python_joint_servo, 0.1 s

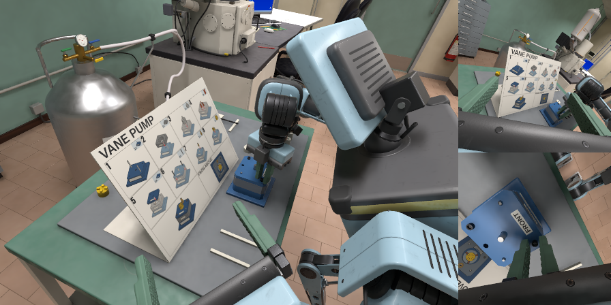R joints 132 7 -73 106 -78 105 -148, 383 32 102, 1 1 -100, -94 34 0, 16. L joints 46 69 54 115 -60 78 9, 389 416 330, 71 -68 -16, -62 -72 32, 110. Torso joints 286. Base. Camera 312 562 588, 25 -74 -62, -92 -38 9
right.servo_j([2.307, 0.126, -1.271, 1.854, -1.359, 1.825, -2.591])
right.gripper.move(0.016)
left.servo_j([0.796, 1.205, 0.935, 2.009, -1.043, 1.357, 0.164])
left.gripper.move(0.110)
torso.move(0.286)
base.move(0.000, 0.000, 0.000)

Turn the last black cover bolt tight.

right.servo_j([2.308, 0.126, -1.272, 1.854, -1.358, 1.823, -2.583])
right.gripper.move(0.000)
